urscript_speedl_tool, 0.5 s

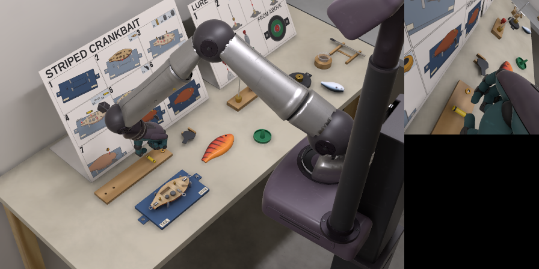R -146 1354 1256, -3 100 -4, 68 5 73, 8, tips 17 30 106, 18 64 108, 6 43 74, -10 41 66, -21 39 60. Base. Camera 1408, 0 71 70, 100 -1 0

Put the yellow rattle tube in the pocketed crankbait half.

speedl(in_tool([0.000, 0.000, 0.015, 0.00, -0.01, 0.00]), a=5)
rq_move(233)
set_thumb([0.000, 0.000, 0.000])
set_index([0.000, 0.000, 0.000])
set_middle([0.000, 0.000, 0.000])
set_ring([0.000, 0.000, 0.000])
set_little([0.000, 0.000, 0.000])
set_base([0.000, 0.000, 0.000])
